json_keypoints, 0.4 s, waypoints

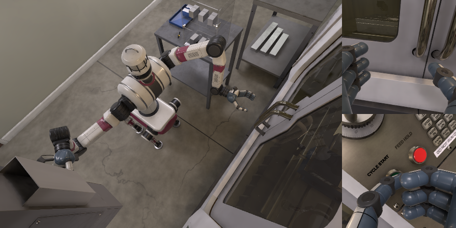R 404 -626 1311, 89 -45 1, -36 -73 -58, 0, tips 0 2 144, 23 11 108, 0 11 108, -23 11 108. L 747 334 892, 99 11 -3, 11 -99 0, 85, tips 0 52 145, 23 -51 147, 0 -51 147, -23 -50 147. Camera 840 -355 2054, -36 25 -90, 77 63 -13
{"right": {"points": [297.2, -571.9, 1309.8, 408.1, -618.3, 1316.3, 400.9, -633.0, 1304.8], "thumb": [0.0, 2.3, 144.1], "index": [23.0, 11.1, 108.2], "middle": [0.0, 11.2, 108.5], "ring": [-23.0, 10.7, 108.4]}, "left": {"points": [627.4, 321.2, 896.2, 752.3, 282.2, 892.4, 740.8, 386.5, 892.3], "thumb": [0.0, 51.9, 144.9], "index": [23.0, -50.5, 146.9], "middle": [0.0, -50.8, 146.8], "ring": [-23.0, -50.3, 146.7]}}

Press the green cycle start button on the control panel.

{"right": {"points": [288.3, -571.7, 1309.0, 399.2, -618.0, 1315.6, 392.0, -632.7, 1304.1], "thumb": [0.0, -5.1, 148.2], "index": [23.0, 10.9, 108.8], "middle": [0.0, 11.1, 108.5], "ring": [-23.0, 11.1, 108.8]}, "left": {"points": [628.0, 321.2, 895.9, 752.9, 282.0, 892.0, 741.4, 386.8, 891.9], "thumb": [0.0, 52.3, 144.9], "index": [23.0, -50.2, 146.9], "middle": [0.0, -50.2, 147.0], "ring": [-23.0, -50.2, 146.8]}}
